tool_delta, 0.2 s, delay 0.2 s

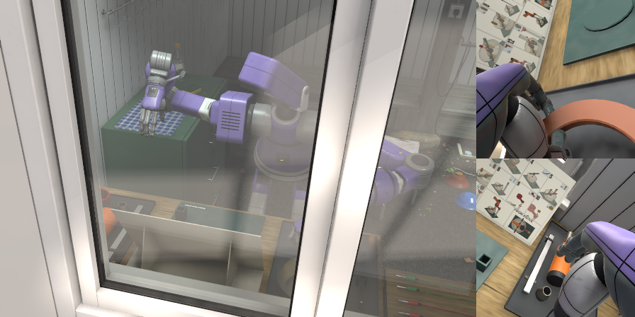R -246 785 1502, 0 100 0, -22 0 -98, 96, tips 15 -12 123, 21 106 124, 4 106 125, -13 107 122. L 256 1037 1201, 0 100 0, 97 -1 25, 8, tips 19 -30 108, 18 -61 108, 6 -45 63, -10 -43 56. Base. Camera 1087, 2 51 86, 100 -5 0

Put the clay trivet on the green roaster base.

R500500500 L484472431500509503492t500480488i505522486m500500500r500500500 B500500500
